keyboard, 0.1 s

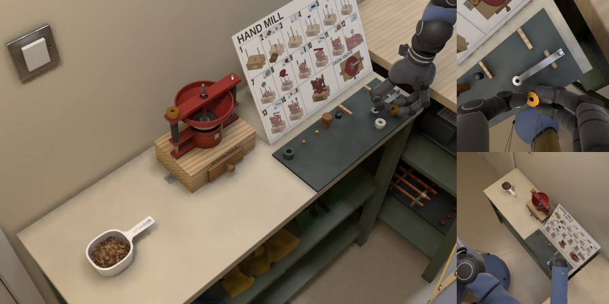R 434 1050 995, -12 99 0, 99 12 8, 12, tips 0 -21 159, 15 14 159, -15 15 160. Base. Camera 1095, 0 78 63, 100 0 0

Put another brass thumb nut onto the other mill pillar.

> a7 r4 s6 e5 j1 x12 thumb 0 1 0
